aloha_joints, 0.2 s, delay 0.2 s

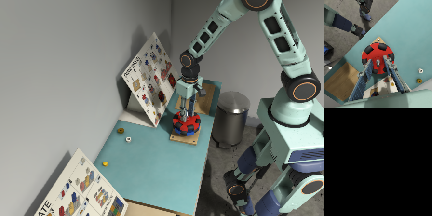R joints 10 28 -21 126 20 30 4, 371 -179 119, 0 0 -100, 76 65 0, 38. Torso joints 410. Base. Camera 603 796 996, -10 -76 -65, -99 12 0
[0.170, 0.487, -0.361, 2.192, 0.346, 0.518, 0.067, 0.28, 0.410, 0.000, 0.000, 0.000]

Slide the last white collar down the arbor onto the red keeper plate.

[0.095, 0.412, -0.415, 2.092, 0.264, 0.686, 0.108, 0.28, 0.409, 0.000, 0.000, 0.000]
